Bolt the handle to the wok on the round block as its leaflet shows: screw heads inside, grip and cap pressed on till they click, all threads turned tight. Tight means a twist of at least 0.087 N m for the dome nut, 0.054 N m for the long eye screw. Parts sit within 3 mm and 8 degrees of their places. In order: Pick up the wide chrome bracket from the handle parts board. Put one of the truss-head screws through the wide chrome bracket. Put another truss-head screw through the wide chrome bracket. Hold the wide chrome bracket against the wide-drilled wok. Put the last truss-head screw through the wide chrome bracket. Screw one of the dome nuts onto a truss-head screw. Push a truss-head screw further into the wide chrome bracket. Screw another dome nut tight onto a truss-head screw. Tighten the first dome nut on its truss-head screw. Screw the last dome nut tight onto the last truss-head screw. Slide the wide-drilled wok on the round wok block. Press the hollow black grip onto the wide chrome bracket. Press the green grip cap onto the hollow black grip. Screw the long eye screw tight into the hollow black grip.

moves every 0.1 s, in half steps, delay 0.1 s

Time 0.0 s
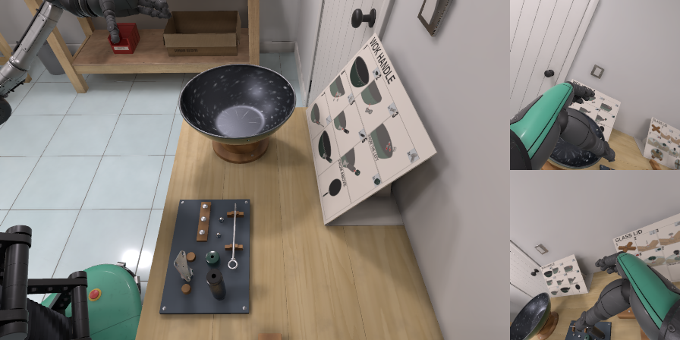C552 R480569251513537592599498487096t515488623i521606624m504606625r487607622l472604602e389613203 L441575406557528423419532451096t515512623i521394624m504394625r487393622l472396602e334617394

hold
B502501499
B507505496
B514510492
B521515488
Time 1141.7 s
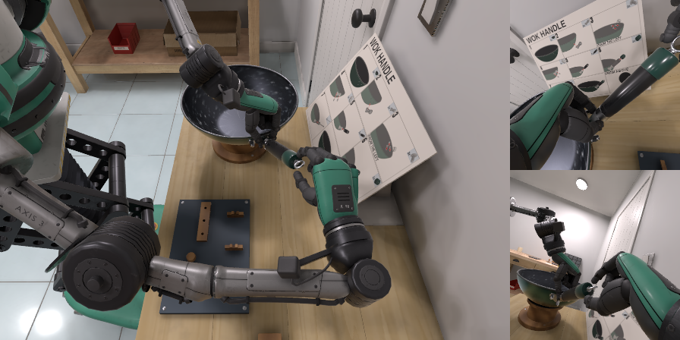C552 R520606335468551580511418556012t515527625i515564626m507544574r490540566l479539560e454597288 L506626369509598482408501461000t516463623i516445625m507455563r490456555l477458551e438548437

Rt500505500i501494500
Rt500506500i501494500
Rt500506500i501494500
Rt500506500i501493500
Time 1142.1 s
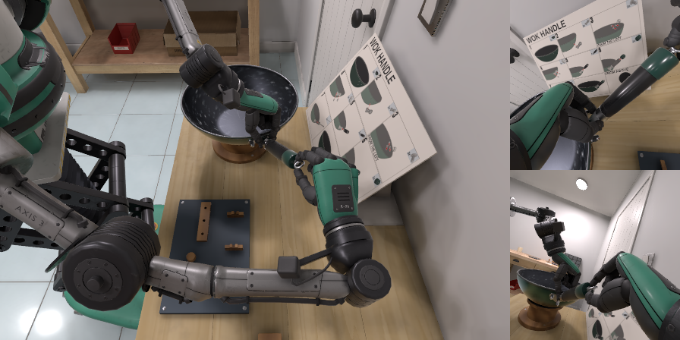C552 R520606335468551580511418556003t515533625i516558626m507544574r490540566l479539560e454597288 L506626369509598482408501461000t516463623i516445625m507455563r490456555l477458551e438548437

Rt500506499i500499499
R499500498490516525500t500503499i500495498
R499502498476538560500t502510496i502489495m500500498r500500498l500500499e435522425
R498502496468552582500t502515494i503485493m500500497r500500497l500500497
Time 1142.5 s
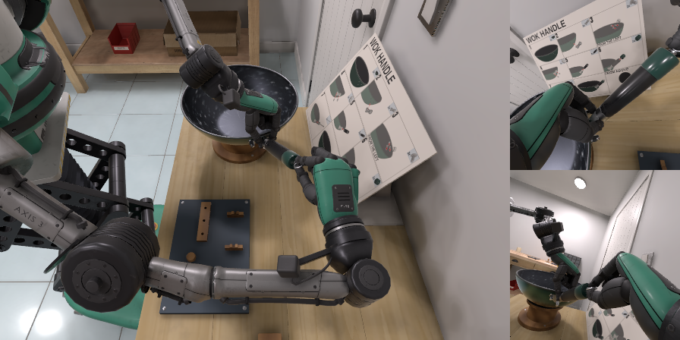C552 R520606335468551580518420558000t514538624i517553626m507544574r490540566l479539560e453598287 L506626369509598482408501461000t516463623i516445625m507455563r490456555l477458551e438548437

R496498497466556587500i502489495m500500497
R499498498465556590500t503518494i502487494m500500497r500500497l501500497
R500498500465558590500t503518494i501486494m500500497r500500497l501501498e456416413
R500498500466558587500t504518494i503484493m500500497l501501498
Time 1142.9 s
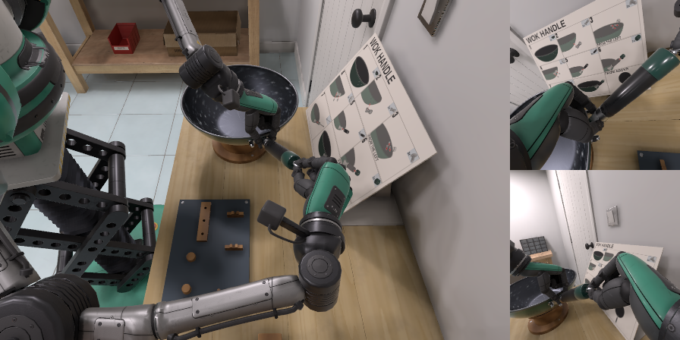C552 R520606335467551580576464554000t513541623i517548625m507544571r490540563l479539557e437596267 L506626369509598482408501461000t516463623i516445625m507455563r490456555l477458551e438548437

R498498501467556584500t505518493i504482492m500500497r500500497l500500498
R498498501467554584500t506520492i503480490m500500497l500500498
R498498501467552584500m500500497r500501497l500500498
R499498503466554585500i504481491m500500497l500501498
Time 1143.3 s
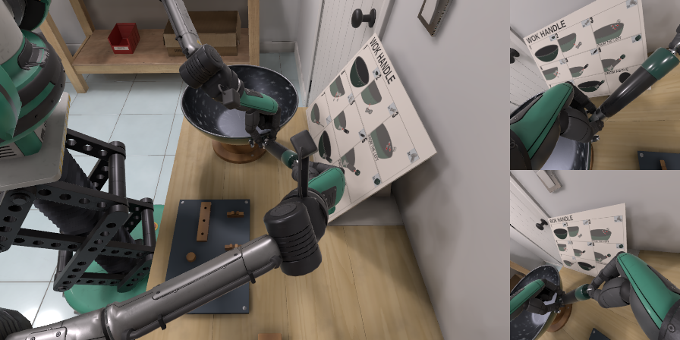C552 R520606335467550580594529520000t512542624i517548625m507544567r490540559l479540554e435578257 L506626369509598482408501461000t516463623i516445625m507455563r490456555l477458551e438548437

R501498502464556586500r500501498
R501500502465556588500m500501498r500501498l500501499
R499500503465556590500l500501499
R499498503464554591500t508520492r499501499
